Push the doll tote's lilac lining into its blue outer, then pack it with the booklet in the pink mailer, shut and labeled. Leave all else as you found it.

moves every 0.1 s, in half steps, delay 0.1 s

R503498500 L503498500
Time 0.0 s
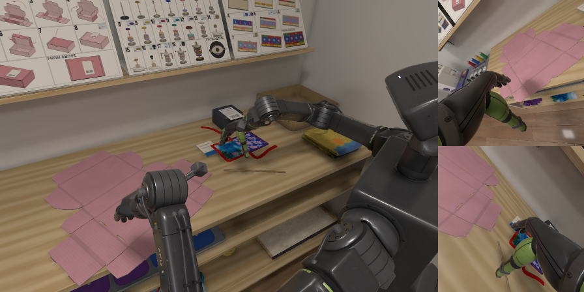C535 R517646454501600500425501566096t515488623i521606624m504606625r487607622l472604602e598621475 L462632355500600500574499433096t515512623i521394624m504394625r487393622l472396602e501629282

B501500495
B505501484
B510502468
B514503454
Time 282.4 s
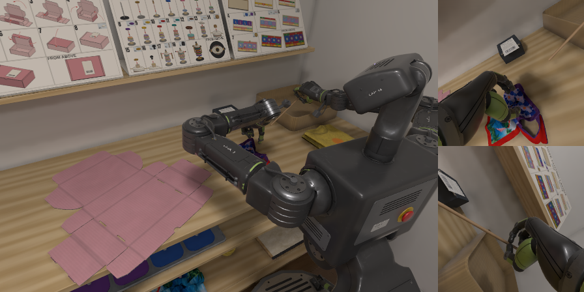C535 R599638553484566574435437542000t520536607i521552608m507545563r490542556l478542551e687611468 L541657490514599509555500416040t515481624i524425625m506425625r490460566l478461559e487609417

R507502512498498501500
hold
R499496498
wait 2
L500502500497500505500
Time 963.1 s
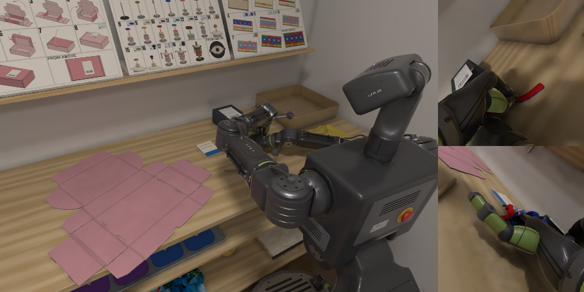C535 R535689502468593519415463537096t620535537i526642599m504649606r483645598l476537555e646655470 L555678520503600501507500400000t515452622i524455624m506452623r490457556l478458551e512618432

R490498503
R493498504500502500500
R496498501500502500500
hold
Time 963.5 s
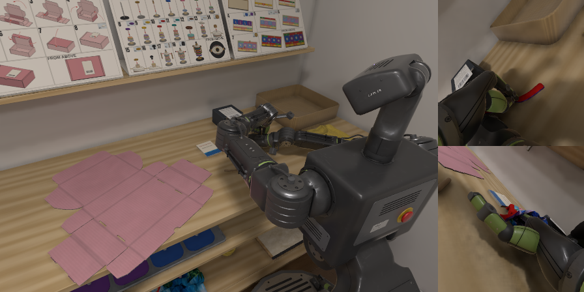C535 R533689503468593519416463539096t620535537i526642599m504649606r483645598l476537555e644655470 L555678520503600501507500400000t515452622i524455624m506452623r490457556l478458551e512618432

R500498500
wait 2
R499498498
R497498500
R493498501
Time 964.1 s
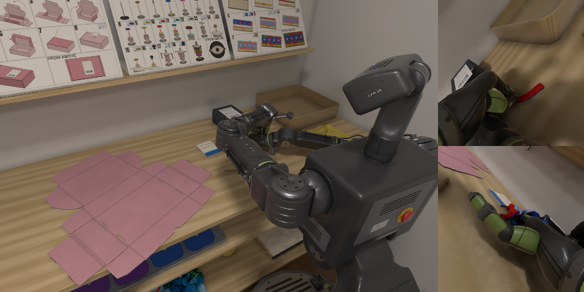C535 R533689504468593519416463539096t620535537i526642599m504649606r483645598l476537555e644655470 L555678520503600501507500400000t515452622i524455624m506452623r490457556l478458551e512618432

R491498502
R491498502
R491498502
R490500503
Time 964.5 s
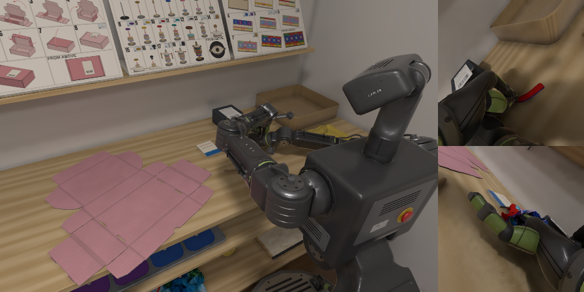C535 R531689504468593518416463539096t620535537i526642599m504649606r483645598l476537555e642655470 L555678520503600501507500400000t515452622i524455624m506452623r490457556l478458551e512618432

R490500503
R491498502
R491498502
hold
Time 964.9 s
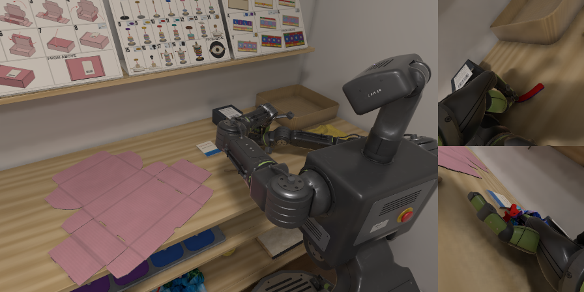C535 R529690505468593519416463539096t620535537i526642599m504649606r483645598l476537555e639655470 L555678520503600501507500400000t515452622i524455624m506452623r490457556l478458551e511618432

R496498501
hold
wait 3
L500500497t505472483i494513493m499511492r500500501
R502500499500500497500 L500498497t502498498i500495501m500491501r500502503l500501501
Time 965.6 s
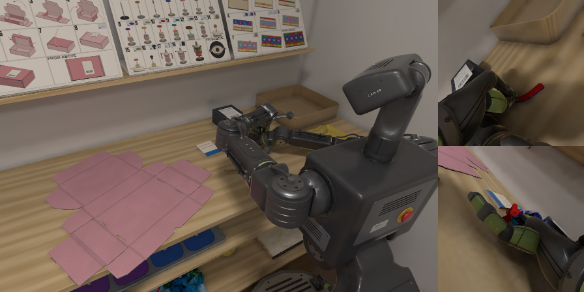C535 R528690506468593519416463539096t620535537i526642599m504649606r483645598l476537555e639654470 L555678520503600500507500400000t515452622i524455624m506452623r490457556l478458551e511618432

R503500497 L500492500t500532504i503468504m501469503r500501505l501502506
R503500497500500497500 L500484503t500544504i501460502m501465503r500501505l501502505
R505500496500500494500 L500478503t500540502i499465499m500473501r500501504l500501503
R507498496 L500474503i497479497m500485499r500500502l500500502
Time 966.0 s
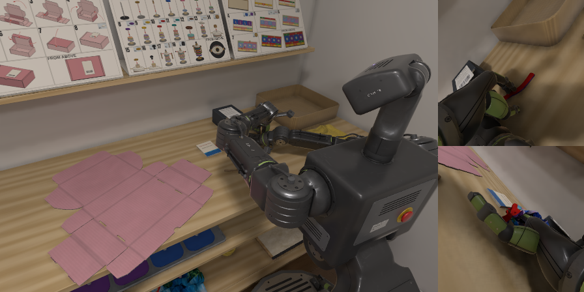C535 R529690506471594519415466539096t620535537i526642599m504649606r483645598l476537555e639654471 L555675521503600500507500400058t515490626i525417627m506417626r490459562l479461556e512617432

R512498495500500497500 L495468504500502497500i498492498r500500502
R513498494500498497500 L493464504i499498500r500500502l500500502
R515498493 L490462503500502497500r500500502
R516498494502498499500 L491462502500504497500r500500502l500500502
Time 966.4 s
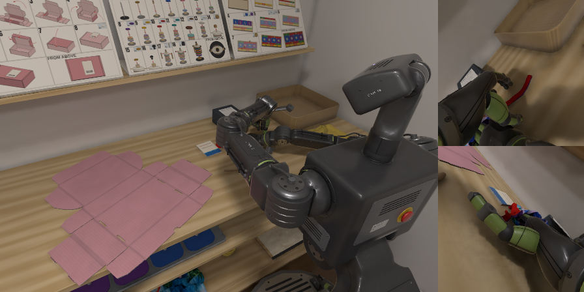C535 R532690505472594519414467538096t620535537i526642599m504649606r483645598l476537555e641653471 L554668522505600500506500400072t515497624i523409625m506410625r490459564l478461558e511614432

R516498494502498499500 L491460502l501500501
R516496494502498499500e510498499 L491460502502504499500r500501501e497478500
R516498494500498497500e515492503 L489462499500506497500
R516498494 L482466497500506497500
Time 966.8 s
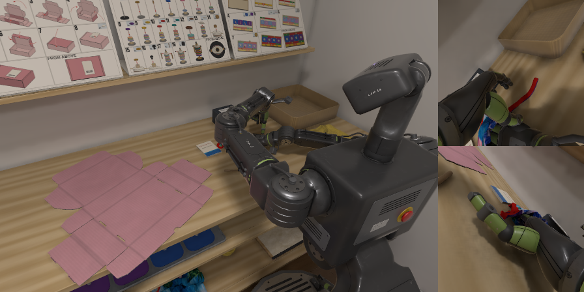C535 R535690504473594519413467537096t620535537i526642599m504649606r483645598l476537555e644653471 L552661523506600500503500400072t515497624i523410626m506410625r490460566l479461559e510611432

R516498494500498500500 L472474495500506497500
R515496493 L464478491499510496500
R515498496500498500500 L460482487500512494500
R515498496 L456486485500512494500
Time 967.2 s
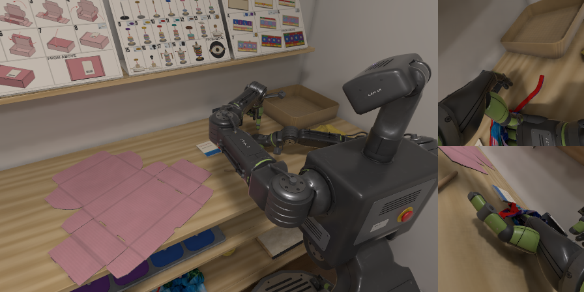C535 R539690503473594518412468535096t620535537i526642599m504649606r483645598l476537555e649652471 L544656521509600500496500400072t515497624i523410626m506410625r490460566l479461559e504610429

R515498493 L453486485499512496500
R516498494500498500500 L454486486499512496500
R512498495 L459492485500512494500
R509498495 L463498484499512496500
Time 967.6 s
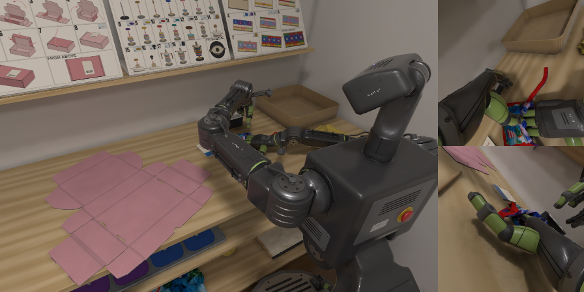C535 R543690502472594518412468534096t620535537i526642599m504649606r483645598l476537555e652652471 L535653518513599498486500401072t515497624i523410626m506410625r490460566l479461559e496611424

L467506486499512496500
L472512485500512497500e483512489
R502498499 L474516485500510497500e483512486
L474516485499510498500e488510492
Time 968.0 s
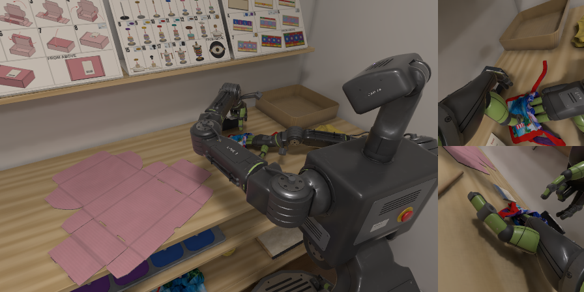C535 R543690502472594518412468534096t620535537i526642599m504649606r483645598l476537555e653652471 L529656516515599497478500402072t515497624i523410626m506410625r490460566l479461559e493613422

L474516485499510498500
L478514487500510497500
L484508490500508497500
L489506493
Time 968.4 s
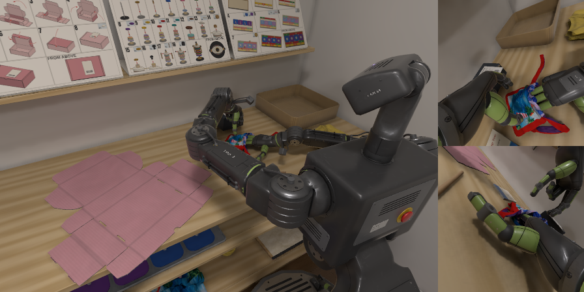C535 R543690502472594518412468534096t620535537i526642599m504649606r483645598l476537555e653652471 L523660513516599495471500404072t515497624i523410626m506410625r490460566l479461559e490617419

L496502495500502500500
hold
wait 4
L503498497
hold
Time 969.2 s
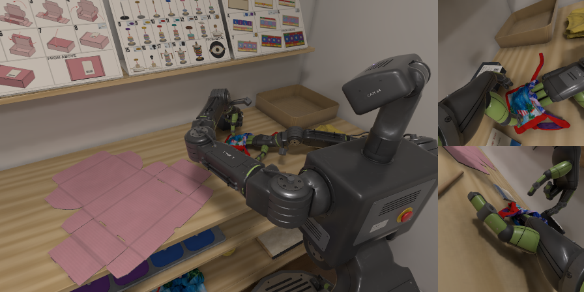C535 R543690502472594518412468534096t620535537i526642599m504649606r483645598l476537555e653652471 L523660513516599495470500405072t515497624i523410626m506410625r490460566l479461559e489617419

L502498499
hold
hold
L499500498t500488500i500511500m500511500
L499502498500502503500
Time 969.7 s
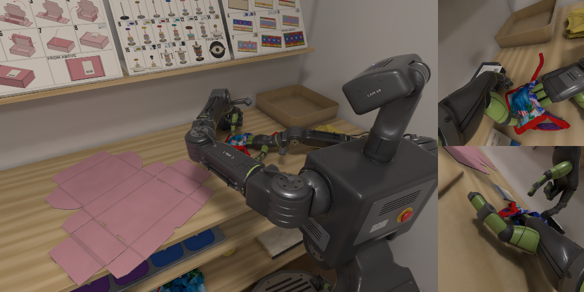C535 R543690502472594518412468534096t620535537i526642599m504649606r483645598l476537555e653652471 L523660513516599495470500405071t515496624i523410626m506410625r490460566l479461559e489617419

L499506498501502504500t500495501i500501500m500501500
L497510500502502506500t501482498i500507499m500508498r500500498l500500499
L494514500502504506500t500496500i500503500m500504500r500499500l500501500
L494514500502504506500t501483497i500512499m500512498r500499498l500500499
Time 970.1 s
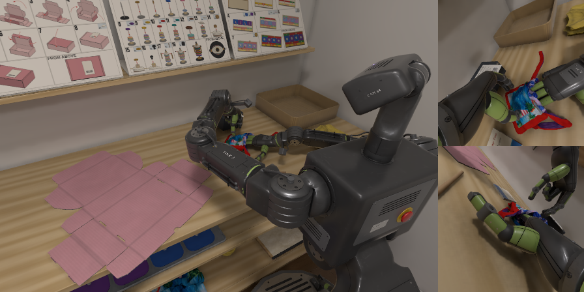C535 R543690502472594518412468534096t620535537i526642599m504649606r483645598l476537555e653652471 L522662513514599495469500405051t515484625i523418626m506418625r490460566l479461559e490618419

L494514500502504506500t500507500i500499500m500498500r500500501l500500501
L496514498502504506500t500508501m500496501
L496514498502502506500m500495501
L496514498502502506500
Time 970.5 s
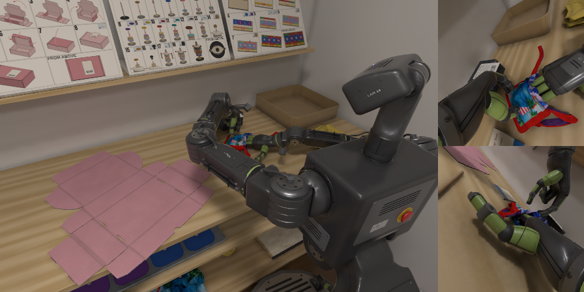C535 R543690502472594518412468534096t620535537i526642599m504649606r483645598l476537555e653652471 L521666513509600497465500406046t515483624i523422625m506422625r490460566l478461560e490620419

L497516500
L500518500
L502520499
L500520497
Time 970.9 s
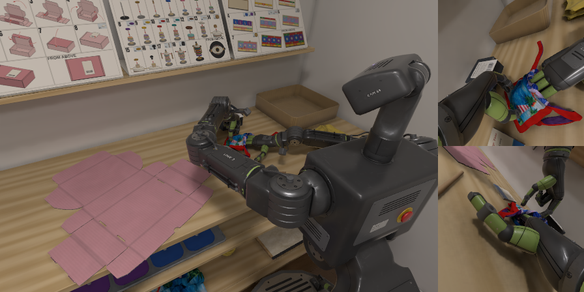C535 R543690502472594518412468534096t620535537i526642599m504649606r483645598l476537555e653652471 L520670514507600497465500406049t515485625i523421625m506421625r490460566l478461560e490622419

L500520497
L499518498
L500518497
L500518497
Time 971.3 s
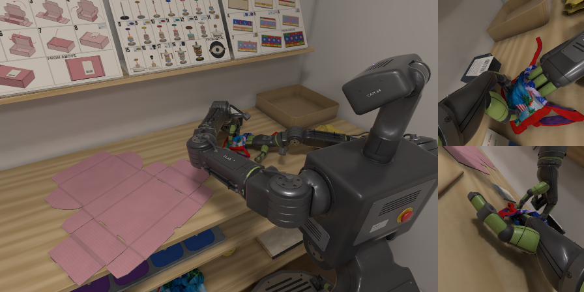C535 R543690502473594518412468534096t620535537i526642599m504649606r483644598l476537555e653652471 L520674514507600498465500406049t515485625i523421625m506421625r490460566l478461560e491624419

L502514499i501501500
L502508499
hold
hold
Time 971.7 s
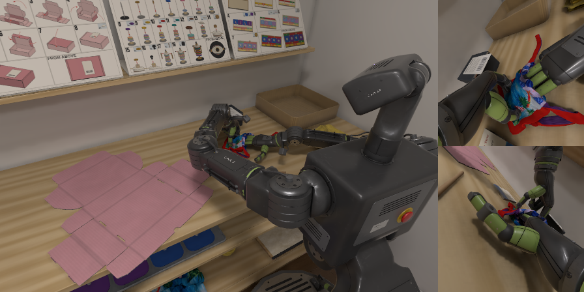C535 R543690502473594518412468534096t620535537i526642599m504649606r483644598l476537555e653652471 L520677514506600497465500406049t515486625i524421625m506421625r490460566l478461560e491625419

hold
Lt500499499i499500500
R502496499
R503494497501500502500
R507492496
R510494494
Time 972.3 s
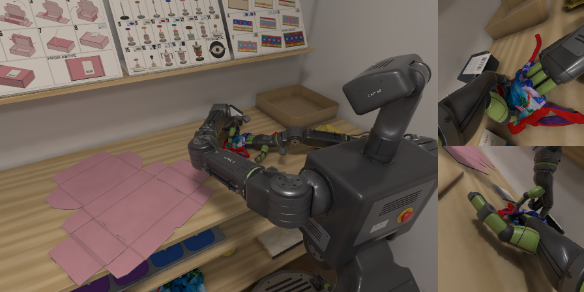C535 R544690502472594518412467534096t620535537i526642599m504649606r483644598l476537555e653652471 L520677514506600497465500406049t515486624i523421625m506421625r490460566l478461560e491625419

R512494493500500503500 Lt501498501
R514496491
R515496490
R515498490
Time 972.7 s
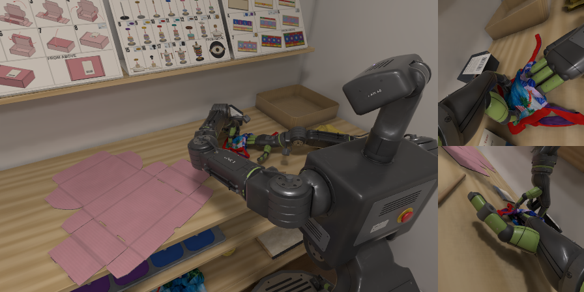C535 R546689501471594518412466534096t620535537i526642599m504649606r483644598l476537555e656652470 L520677514506600497465500406049t515486624i523421625m506421625r490460566l478461560e491625419

R516498491
R515498493497500500500
R512496493
R509496492
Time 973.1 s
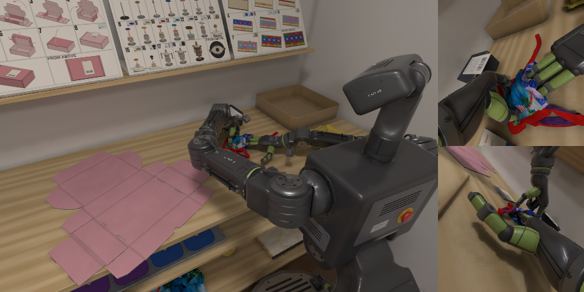C535 R550689499471594517412466535096t620535537i526642599m504649606r483645598l476537555e660652469 L520677514506600497465500406049t515486624i523421625m506421625r490460566l478461560e491625419

R506498495
hold
Lt501498500
hold
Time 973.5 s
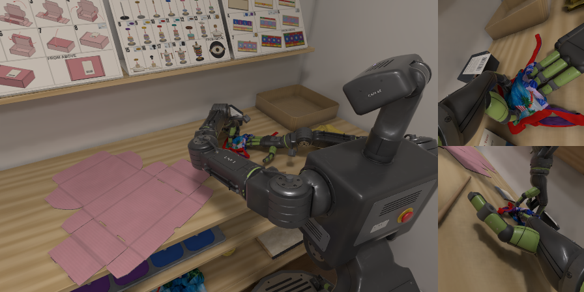C535 R551688498471594517412466535096t620535537i526642599m504649606r483645598l476537555e661652469 L520677514506600497465499406049t515485624i523421625m506421625r490460566l478461560e491625419

hold
R505498496
R510496494
R516496491
R522496489
R525496487
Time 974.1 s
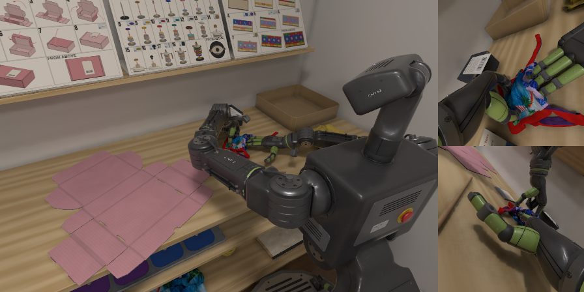C535 R553688497471594517412466535096t620535537i526642599m504649606r483645598l476537555e665652468 L520677514506600497465499406049t515485624i523421625m506421625r490460566l478461560e491625419

R528496487
R525494487 Lt501497500
R527494488
R528492492
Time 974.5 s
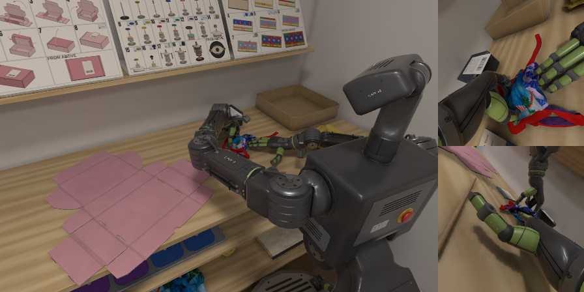C535 R559687494471594517412466535096t620535537i526642599m504649606r483645598l476537555e671651466 L520677514506600497465499406049t515485624i523421625m506421625r490460566l478461560e491625419

R528488500499498498500
R529484510499496496500 L500504497
R530482517499494496500 L500502497
R530480520499494496500 L500496497
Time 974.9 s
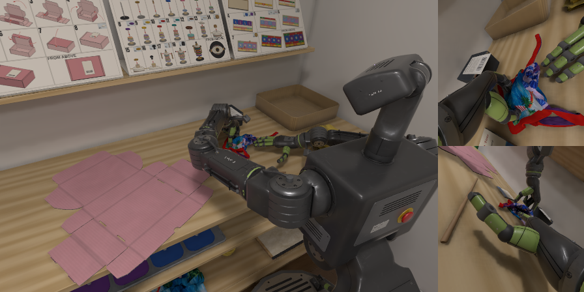C535 R565685495472595516412468534096t620535537i526642599m504649606r483645598l476537555e675647466 L520677514506600497465499406049t515485624i523421625m506421625r490460566l478461560e491625419

R530480520498496494500 L502488499
R528480518498496494500e515464506 L502480499
R526480515499496496500e514466504 L500474497t500501500
R519486510 L500472497
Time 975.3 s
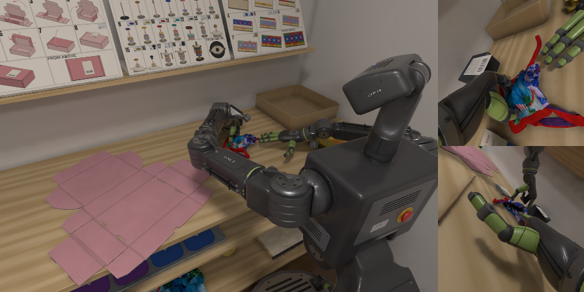C535 R572681499475596514409471530096t620535537i526642599m504649606r483645598l476537555e679640467 L521675514506600497464500407046t516483624i523421625m506421625r490460566l478461560e491624419

R509492505499498498500 L503472495500498500500t499502500
R504496502 L506466495
L509462495500496497500
L513458494e496474498
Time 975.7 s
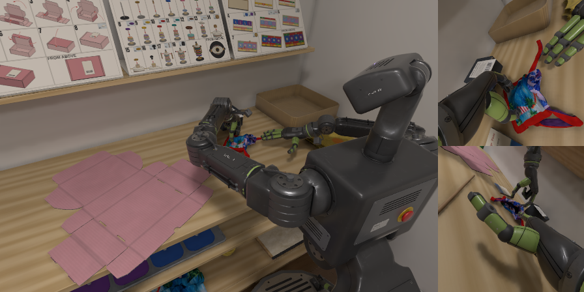C535 R575680501476596513408473529096t620535537i526642599m504649606r483645598l476537555e681636467 L521668513507600498466500406048t515485624i523421625m506421625r490460566l478461560e490620419

L512458493499496498500
L512458493499496496500
L512464493499496496500
L508472494
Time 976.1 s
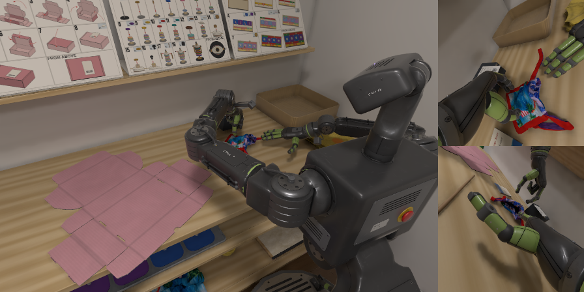C535 R575680501476596513408473529096t620535537i526642599m504649606r483645598l476537555e681636467 L524659512509600497469500405048t515485624i523421625m506421625r490460566l478461560e489615419

L505482496
L503490497
hold
hold
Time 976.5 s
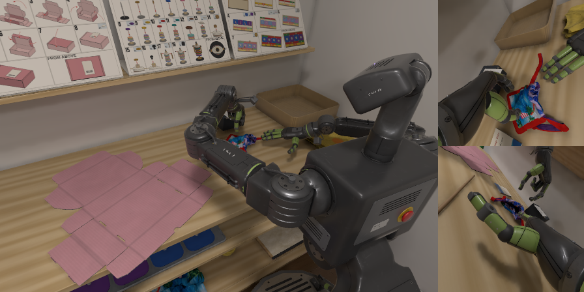C535 R574680501476596513408473529096t620535537i526642599m504649606r483645598l476537555e681636467 L526656512510599497469500405048t515485624i523421625m506421625r490460566l478461560e489614419

hold
hold
L497498497
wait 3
Lt500516500i498487500m498484500r500502505l502501505
Lt501520500m498481501r499498510l501498508
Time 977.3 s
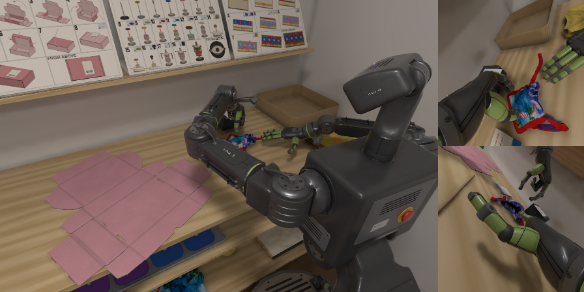C535 R574680501476596513408473529096t620535537i526642599m504649606r483645598l476537555e681636467 L525656512510599497469500405048t515485624i523421625m506421625r490460566l478461560e489614419

Lt501519500i499481498m498481500r499498510l499499508
Lt500515498i500482496m499481498r499496510l498498509
Li501482495m500481496r499495510l498497509
Li501485495m500481495r499494510l499496509
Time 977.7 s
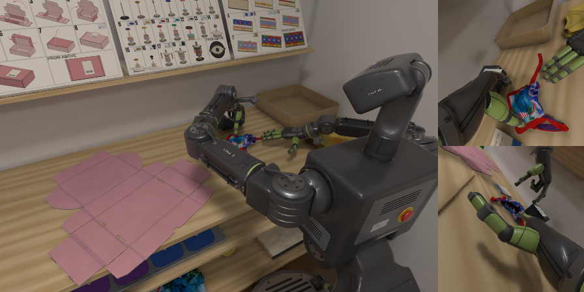C535 R574680501476596513408473529096t620535537i526642599m504649606r483645598l476537555e681636467 L525656512510599497469500405094t515508624i522400624m504397625r489458578l478460570e489614419

Li501490497m500486496r500493510l499494508
Li500493498m500490498r500492509l500493508
Li500495498m500493498r500491509l500493508
Li500494497m500494498r500490508l500492507
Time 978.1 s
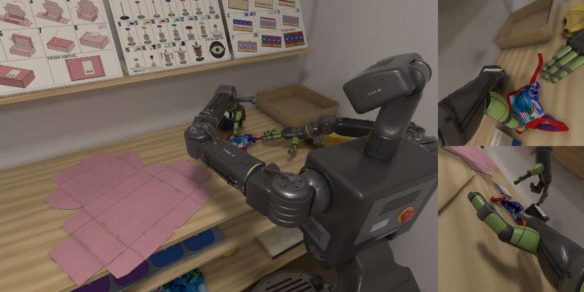C535 R574680501476596513408473529096t620535537i526642599m504649606r483645598l476537555e681636467 L525656512510599497469500405096t515512623i523383618m504375620r489448593l477452583e489614419

Li501494497m500494498r499489508l499491507
Lm500496499r499488507l499490506
Rt503492497r500499501 Lr499488506l499490505
Rt504486492 Lr500487505l498489504
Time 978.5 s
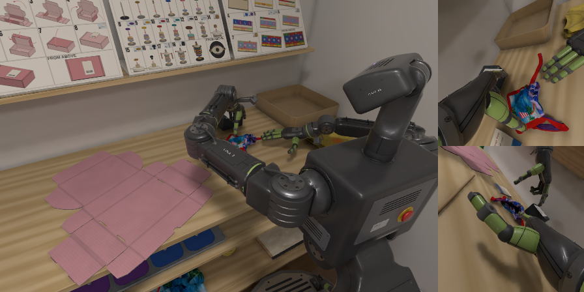C535 R574680501476596513408473529096t620535537i526642599m504649606r483645598l476537555e681636467 L525656512510599497469500405096t515512623i523376615m504369618r488436602l476443591e489614419

Rt503483492 Lr500486504l498488504
Rt501482496 Lr499486503l498488503
Rt499486503 Lr499485502l498487502
Rt499491505 Lr499486501l498487500
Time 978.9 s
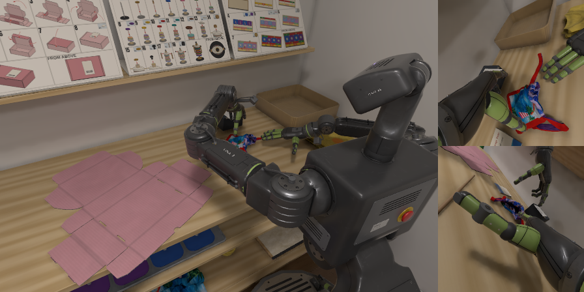C535 R574680501476596513408473529096t624513530i526642599m504649606r483644598l476537555e681636467 L525656512510599497469500405096t515513623i524376615m504368618r487416609l473426597e489614419

Rt499495504 Lr500489501l498487499
Lr500492501l498489499
Lr500494502l498492500
Lr500495502l499494500
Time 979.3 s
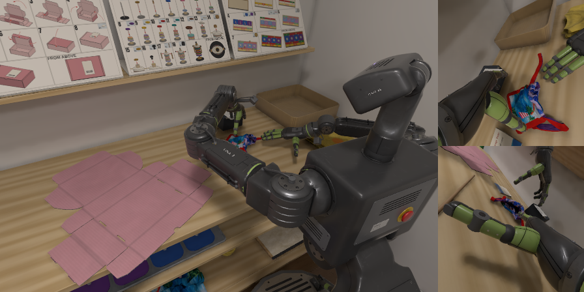C535 R574680501476596513408473529096t623507535i526642599m504649606r483644598l476537555e681636467 L525656512510599497469500405096t515513623i524376615m504368618r487403610l471411597e489614419

Lr500495502l499495501
Lr499494501l499496500
Lr499494501l499496500
Lr499494501l499495500
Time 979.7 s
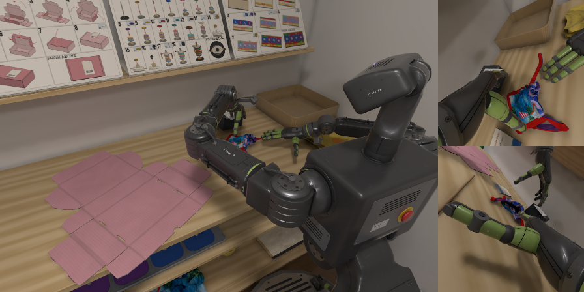C535 R574680501476596513408473529096t623507535i526642599m504649606r483644598l476537555e681636467 L525656512510599497469500405096t515513623i524376615m504368618r486393613l469403597e489614419

L500498497500498500500r500494500
R497498497 L502498496500496500500r500494500l499496500
R496500495 L503498495500496500500r500494500l499496499
R495502494501502502500 L506498495500494500500r500495500l499495499
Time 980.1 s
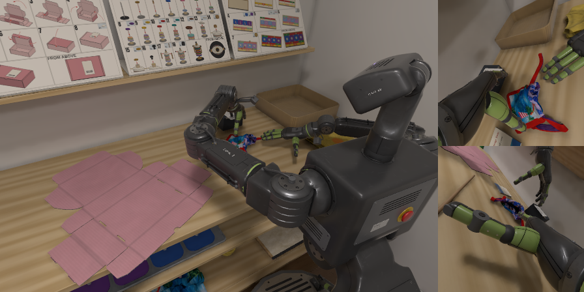C535 R574680501476596513408473529096t623507535i526642599m504649606r483644598l476537555e681636467 L526657511510599497471500404096t515513623i524376615m504368618r485386613l468397597e489614418

R495502494 L506500495500494500500r500494499l499496499
R495500494 L506500495500494500500r500494499l499496499
R495500494501502502500 L506498495500492500500r499494499l499496499
R495502494 L506498495500492500500r499495499l499496499
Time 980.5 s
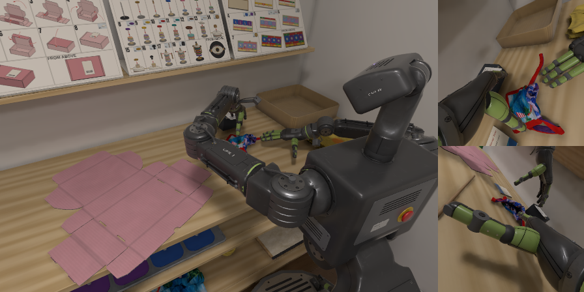C535 R573681500475596514409472530096t623507535i526642599m504649606r483644598l476537555e680638467 L527657511510599497476500403096t515513623i524376615m504368618r485378612l466391596e488614418

R495502494 L505498493502492499500r499494498l499496498
R495502494501500502500 L505500493502492499500r500494497l499495497
R495502494501502502500 L506500495500494500500r500494497l499495497
R495502494 L506498495500494500500r500495497
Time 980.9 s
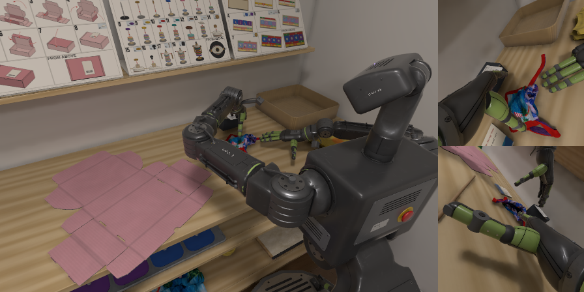C535 R572682499474595515410471531096t623507535i526642599m504649606r483644598l476537555e680639467 L529657510510599498482500402096t515513623i524376615m504368618r484369609l465384592e487613417

R495502494 L506498495500492500500r500495498l499496497
R495500494501500502500 L506498495500492500500r500497498l499496497
R495500494501502502500 L508498494500494500500
R495502494501502502500 L508498494500494500500
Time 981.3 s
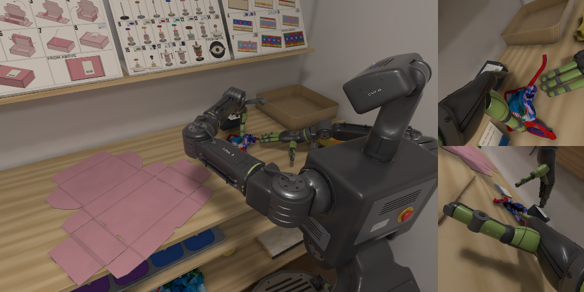C535 R571682498473595515410470532096t623507535i526642599m504649606r483644598l476537555e680640466 L530657509510599499487500401096t515513623i524376615m504368618r484365607l463379589e487613417

R495502494 L506500495500492500500
R495502494501502502500 L506500495500492500500
R495502494 L506498495500494500500
R495502494 L506498495500494500500
